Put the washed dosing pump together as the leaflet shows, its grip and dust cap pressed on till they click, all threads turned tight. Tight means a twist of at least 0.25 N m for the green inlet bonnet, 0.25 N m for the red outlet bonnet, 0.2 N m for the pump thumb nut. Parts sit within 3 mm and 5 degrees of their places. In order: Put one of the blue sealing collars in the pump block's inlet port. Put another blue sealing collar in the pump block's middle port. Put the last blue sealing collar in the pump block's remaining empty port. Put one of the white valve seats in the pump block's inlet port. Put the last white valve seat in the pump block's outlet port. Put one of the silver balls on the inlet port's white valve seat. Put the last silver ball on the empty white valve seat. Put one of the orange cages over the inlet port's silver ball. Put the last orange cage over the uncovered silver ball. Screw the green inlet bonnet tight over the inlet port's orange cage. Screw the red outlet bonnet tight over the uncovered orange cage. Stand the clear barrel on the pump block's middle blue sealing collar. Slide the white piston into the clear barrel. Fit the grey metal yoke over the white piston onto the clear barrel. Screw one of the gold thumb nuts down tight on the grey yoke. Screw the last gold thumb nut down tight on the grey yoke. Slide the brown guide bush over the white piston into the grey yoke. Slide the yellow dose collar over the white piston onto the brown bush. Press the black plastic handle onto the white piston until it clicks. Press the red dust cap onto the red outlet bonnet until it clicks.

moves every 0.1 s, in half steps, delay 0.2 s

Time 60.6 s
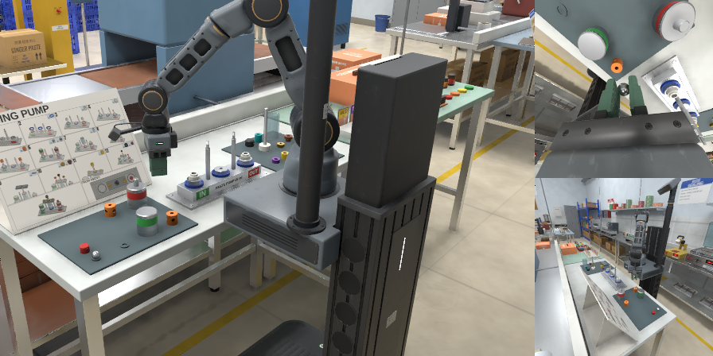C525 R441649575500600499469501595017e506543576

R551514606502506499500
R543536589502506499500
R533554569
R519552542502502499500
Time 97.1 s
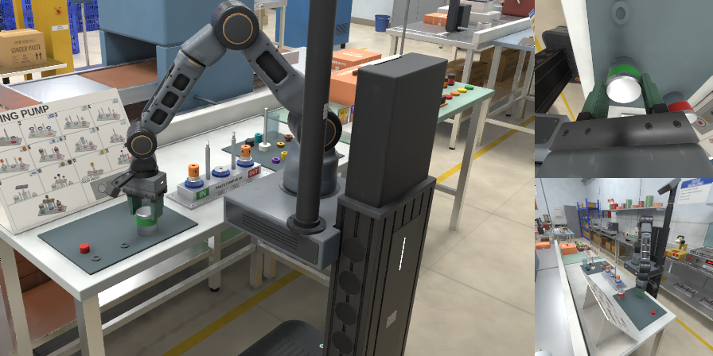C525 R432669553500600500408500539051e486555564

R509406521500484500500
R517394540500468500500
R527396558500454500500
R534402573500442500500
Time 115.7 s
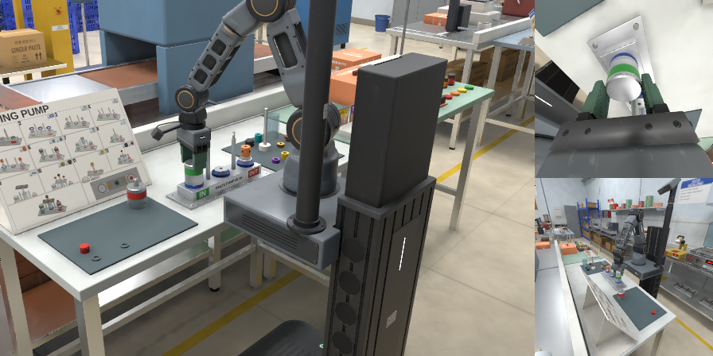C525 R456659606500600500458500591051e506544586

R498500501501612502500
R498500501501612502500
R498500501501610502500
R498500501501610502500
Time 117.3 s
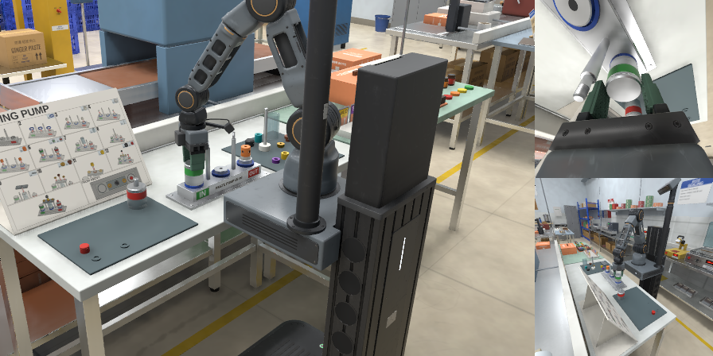C525 R456659606499600500524500403051e506544586

R501500502500516500500
R500498500502460499500
R500498500502416499500
R500500500500398500500
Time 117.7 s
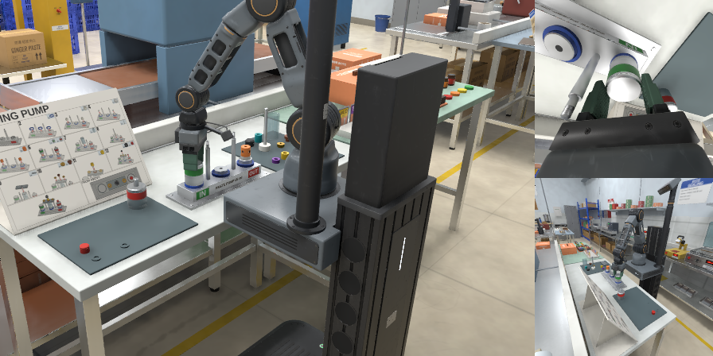C525 R456659606499600500490500400055e506544586

R500500500500396500500
R500500500500396500500
R500500500500396500500
R500500500500394500500
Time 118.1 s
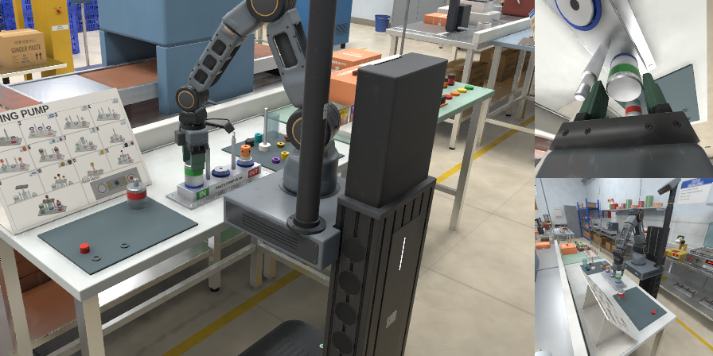C525 R456659606499600501560501420055e506544586

R500500500502396499500
R500500500502396499500
R500500500500404500500
R501500502500440500500
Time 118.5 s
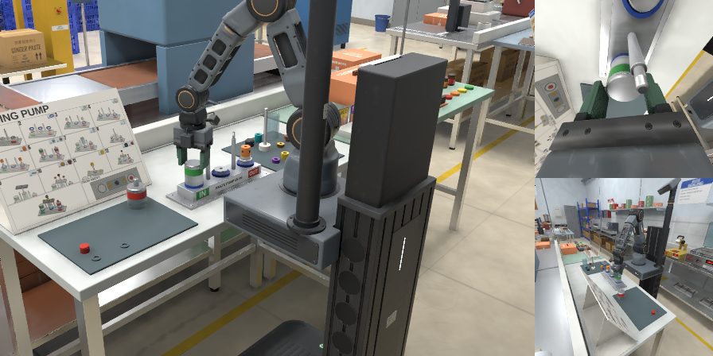C525 R456659606499600501599501486055e506544586

R501500502500478500500
hold
R500500500500500500489
hold
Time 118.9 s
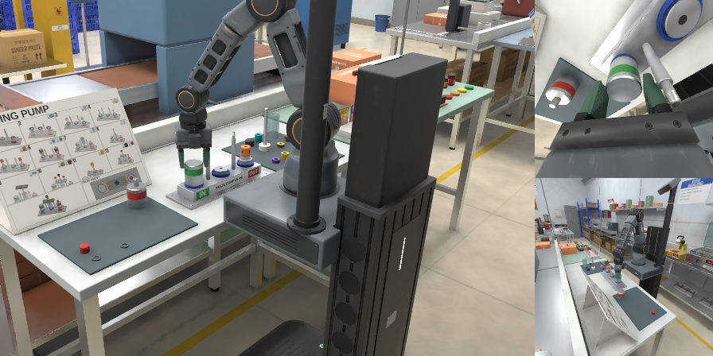C525 R456659606499600501597501523055e506544586

hold
hold
hold
hold
R500500500500506500500
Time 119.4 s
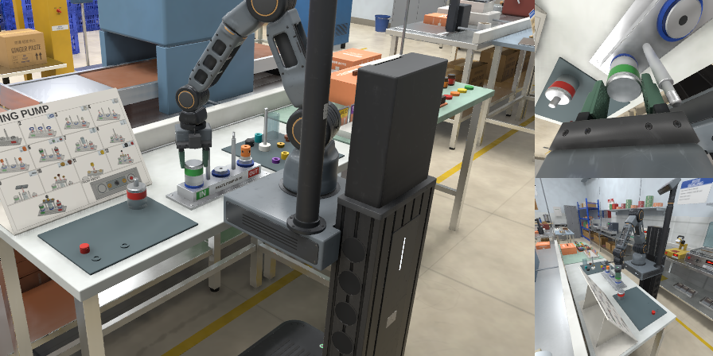C525 R456659606499600501597501523052e506544586

R500500500500536500500
R500500500500568500500
R500500500500582500500
R500500500500584500500
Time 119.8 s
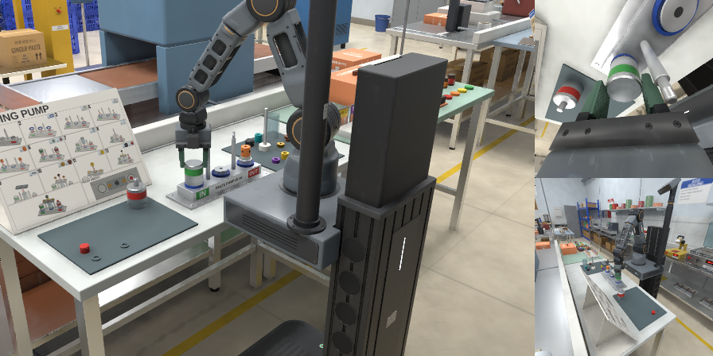C525 R456659606499600501600501497052e506544586

R500500500498586501500
R500500500498584501500
R498500501500584500500
R498500501500580500500
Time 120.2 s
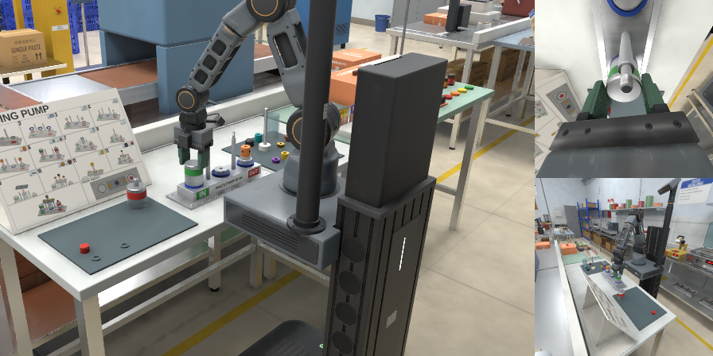C525 R456659606499600501574501432052e506544586

R498500501498566501500
R498500501498550501500
R498500501500538500500
R498500501500530500500
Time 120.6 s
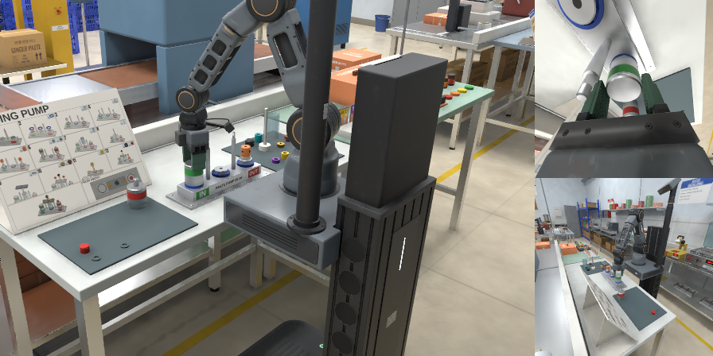C525 R456659606499600500538500407052e506544586

R498500501501520502500
R498500501501512502500
R498500501500506500504
R498500501500504500500
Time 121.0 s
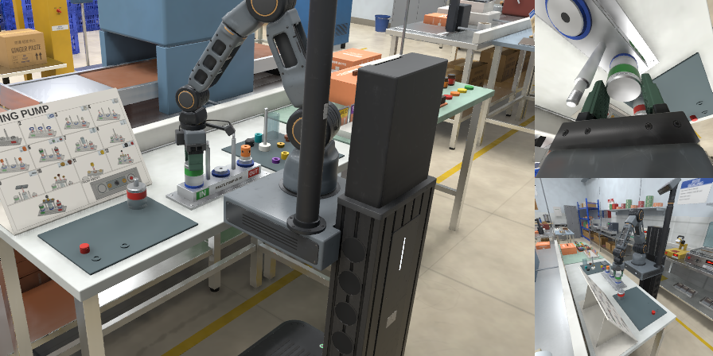C525 R456659606499600500526500404051e506544586

hold
hold
R501500502
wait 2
R501500502500510500500
R501500502500522500500
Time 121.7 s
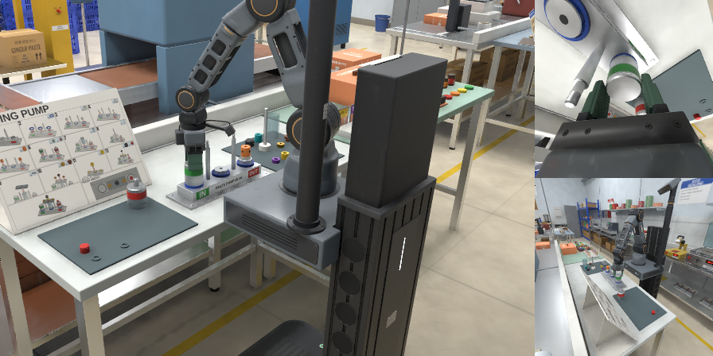C525 R456659606499600500524500403051e506544586

R498500501500524500500
R498500501500522500500
R498500501500518500500
R498500501500514500500
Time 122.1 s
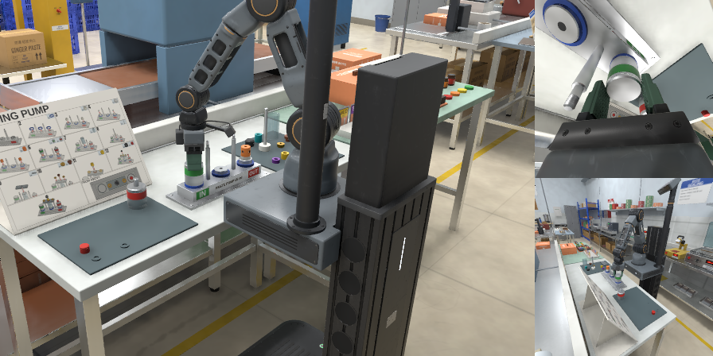C525 R456659606499600500512500401052e506544586

hold
R501500502501506502500
hold
hold
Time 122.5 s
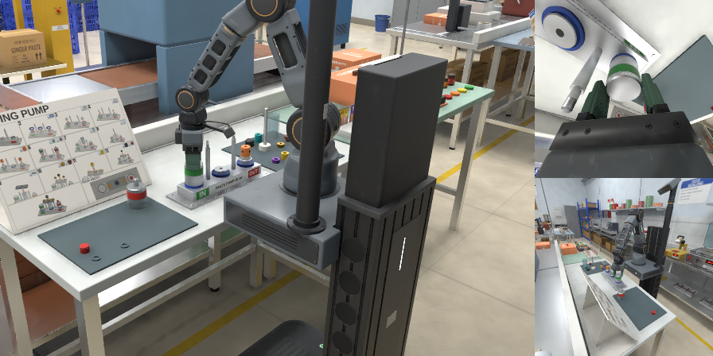C525 R456659606499600500507500400052e506544586

R501500502502502499510
R501500502502502499507
hold
hold
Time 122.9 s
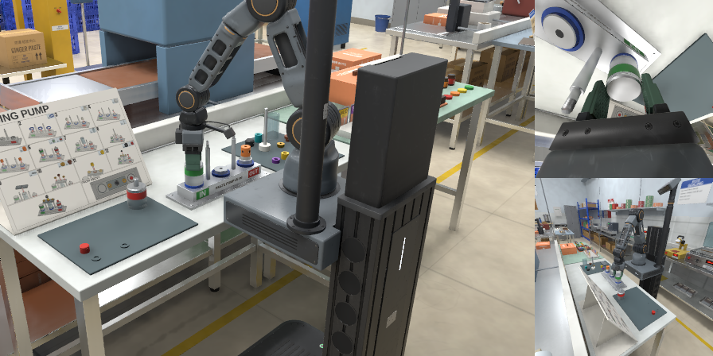C525 R456659606499600500506500400052e506544586

R500500500500502500500
hold
hold
hold
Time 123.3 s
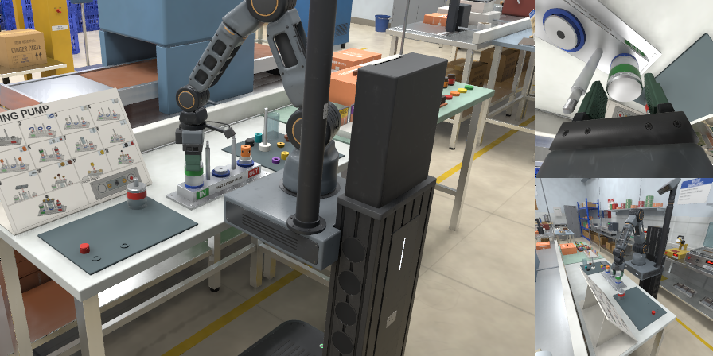C525 R456659606499600500505500400059e506544586

R500480500
R500458500500498500500
R496438498500490500500
R489434496500476500500
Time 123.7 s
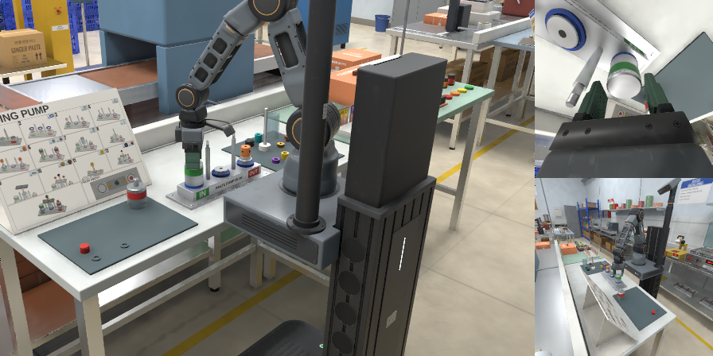C525 R456655606499600501505501400059e509542584

R480454491500456500500
R471480487500438500505
R467496485502426499500
R467500485500424500500
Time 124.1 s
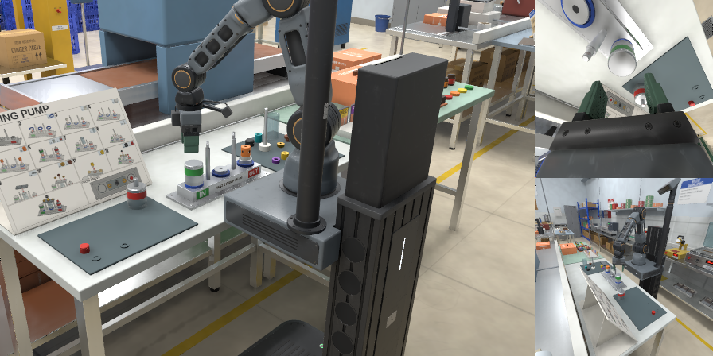C525 R452645604499600500535501407059e513541582

R466500484500422500500
R466502484500420500500
R465500482500420500500
R466500484500422500500
